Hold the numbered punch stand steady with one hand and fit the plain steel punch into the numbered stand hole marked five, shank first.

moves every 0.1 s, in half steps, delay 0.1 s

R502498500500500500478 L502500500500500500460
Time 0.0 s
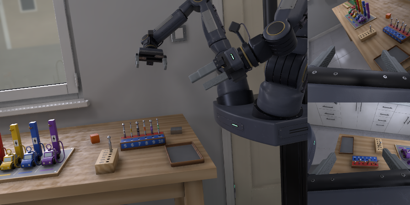C511 R498520560499546411402481491110e563451607 L529528447413542527542533585110e623446463

R497504496502500500500 L493502505500498498460
R487510488506502499500 L482504514501496494460
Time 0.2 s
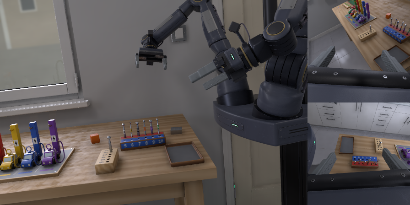C511 R497520560499546411402481491110e563451607 L529528447413542527542533585110e623446463

R473520475512502497500 L463510526499494488500
R458530465518504498500 L443516535500492480500
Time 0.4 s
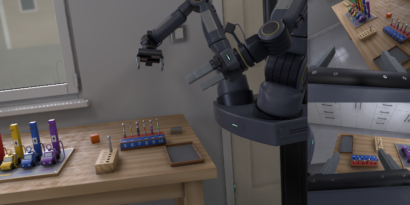C511 R495522558499549413402482491088e562451607 L526529449414545525541531586106e623446462

R447540457521504496500 L430520544501490476460
R443544453525504497500 L423524551501488474460
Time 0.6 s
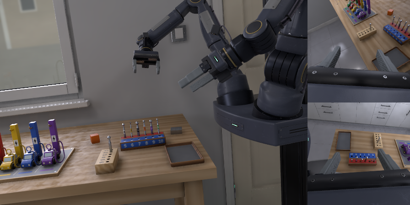C511 R490526554498555416402483491088e559452606 L519531453418552523541527587077e622446460

R453538458521504496500 L436520545501490478467
R471522472514504500500 L458510527500492486500
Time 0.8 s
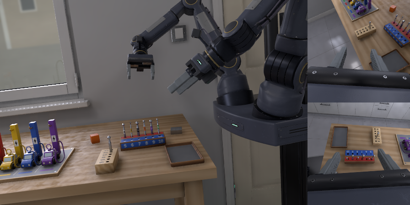C511 R484531549499562422401486490088e553454605 L511534459422560520540523589049e617447454

R484514484508504499500 L476506517501494492500
R485512488508502499500 L480506516501496492500
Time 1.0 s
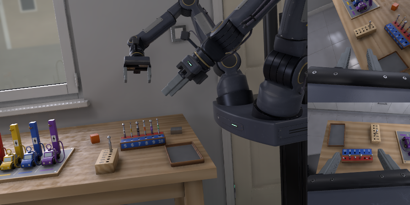C511 R481533546498565424401487491088e549455603 L507535461424563518539521590037e612448450

R484514486508502499500 L476506517501498492500
R484514484508502499500 L474506517501496492500
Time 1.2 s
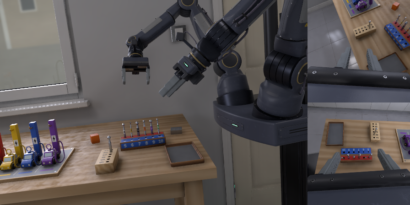C511 R479535545498567426401488491088e547455602 L504536463426565517539520590037e609448448

R484514486508502499500 L476506517501496492500
R482516484508502499500 L473508521499494490500
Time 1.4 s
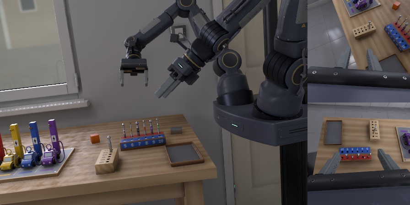C511 R477536543498570428401489492088e545456601 L501537464428567517538518591037e606448448

R480520481510502499500 L469510520499494488500
R478520479510502499500 L467512524499494488500e449496526
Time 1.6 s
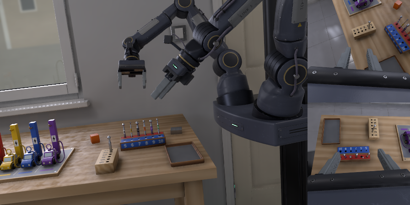C511 R475538541498572430401490492088e543457599 L498538467430570515537517591037e601448450

R478520479510502499500 L467512522499494488500e448498528
R471528474514504498500 L458516527502492486500e436498543
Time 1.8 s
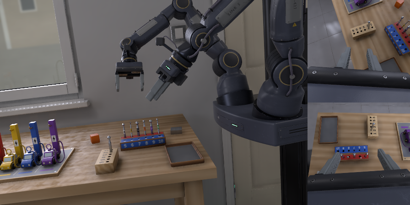C511 R472541539498575433401490492088e540458597 L494539469433573513536516592037e596447453

R460540463521504496500 L443524541502490480500
R453550454525504497500 L428534548501488474500e395512584
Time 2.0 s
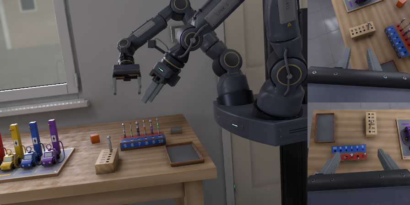C511 R469544536498578438401492493088e537459594 L489541472437577512534513593037e589447457

R451554452525506497500 L424536549501488474500e394524596
R455556452525506497500 L428538548501488474500e398536593
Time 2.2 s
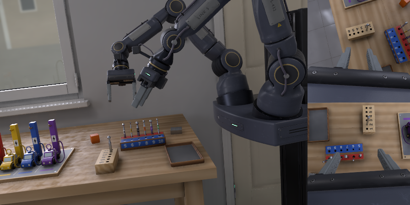C511 R463550531498584446400494494088e531462588 L481545478445583510531509595037e578448466

R459560453525506497500 L428542546501488474500e400552591
R465560458525504497500 L432546542501488476500
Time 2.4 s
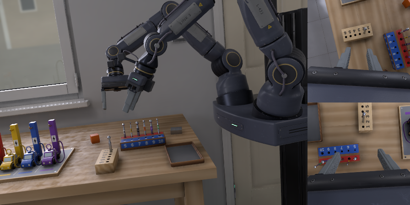C511 R458557526499589454400496496088e525466580 L473550483454588508527506596037e567452476

R471560460525504497500 L437552539501488476500
R478556465520504498500 L448552530501490478500
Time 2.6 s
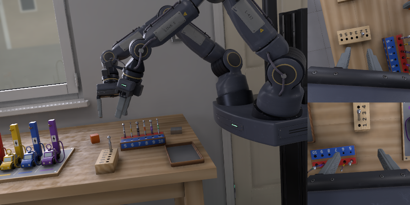C511 R454563521500592462400498497088e520471571 L465555487462592506523503597037e557458485

R487550472516504500500 L461548520500492482500
R494538481512504499500 L474538513501494488500
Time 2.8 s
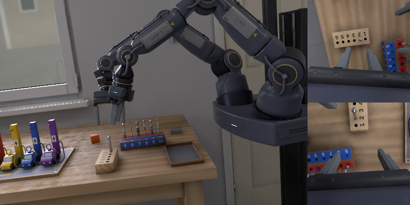C511 R452569518500595468400499498088e517476564 L460561490469595505520501598037e549466489

R499526488510502499500 L487526507501496492500
R501514492 L496516502500498496500
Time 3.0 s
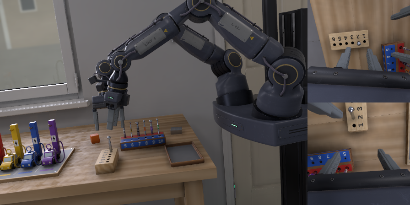C511 R451573516500596472400500500088e516479560 L457565491474596505518500598037e544471491

hold
hold
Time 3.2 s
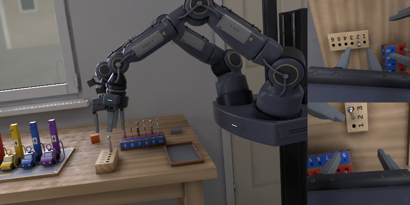C511 R451575515500597474400500499088e515480557 L457566491475597505517500598037e542473492

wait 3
R504496500 L502496498
hold
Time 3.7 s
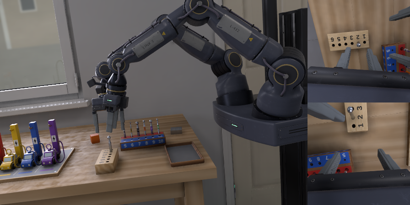C511 R451575515500597474400500499088e515480557 L457566491475597505518500598037e542473492

hold
hold
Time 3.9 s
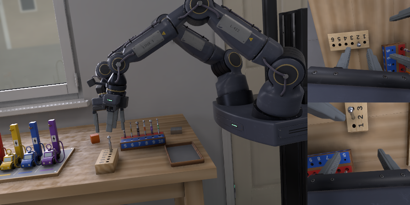C511 R452574515500597474400500499088e515480558 L457566491475597505518500598037e542473491

L500514500
L498530502e484524516
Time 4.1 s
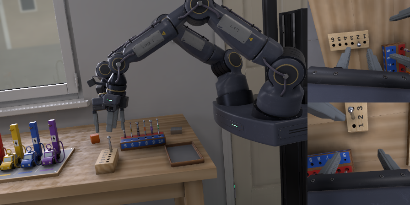C511 R452574515500597474400500499088e515480558 L457566491475597505518500598037e542473491

L494550501e478534517
L492560503
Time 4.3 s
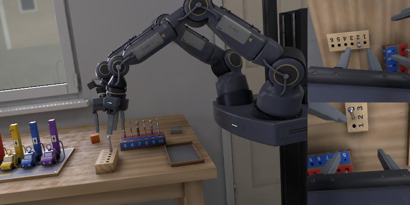C511 R452574515500597474400500499088e515480558 L456569491475597505517500598037e541475493

L494558501
L496550500500500500487
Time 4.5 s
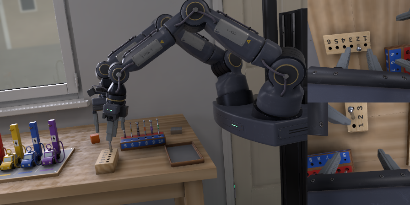C511 R452574516500597474400500499088e515480558 L455576492475597505517500598037e538479494

L498534500
L500520500
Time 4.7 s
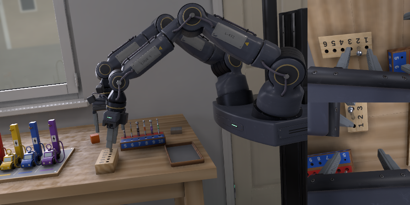C511 R452574515500597474400500499088e516480558 L454582492475597504517500598037e536483494

L500508500
hold
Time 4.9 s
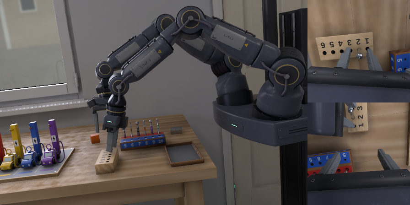C511 R452574515500597474400500499088e516480558 L454584492475597504517500598037e535484494

hold
L502498500500500502476
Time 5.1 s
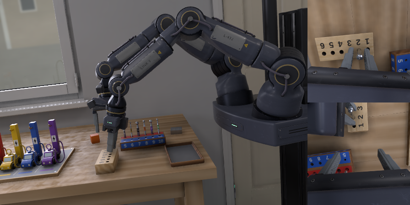C511 R452574515500597474400500499088e516480558 L454585492475597504517500598024e534484494

hold
L504498500500500500500
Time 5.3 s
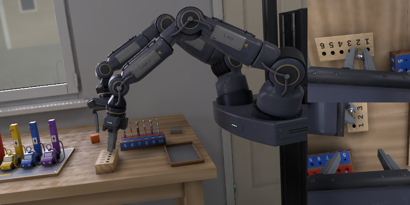C511 R452574515500597474400500499088e516480558 L454585492474597504517500598010e535484494

hold
hold
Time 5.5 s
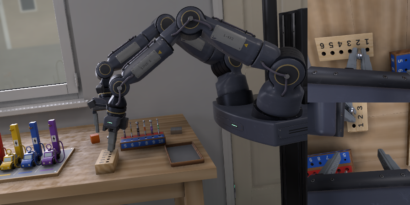C511 R452574515500597474400500499088e516480558 L454585492474597504517500598008e535484494

hold
L502500500
L502498500
L502492500
L502482500
L502472500
